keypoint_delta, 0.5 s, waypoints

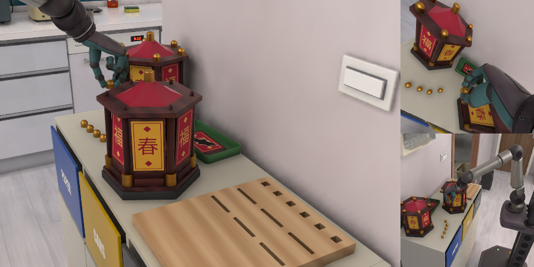R -217 361 1079, 0 100 0, 86 0 51, 13, tips 16 32 124, 24 60 125, 6 60 126, -10 42 56, -22 42 51. Base. Camera 1450, 1 42 91, 100 -2 0

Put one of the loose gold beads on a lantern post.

R610434461511501505487501494t500510497i499497499m500493497r500499500l501499501 B500500500
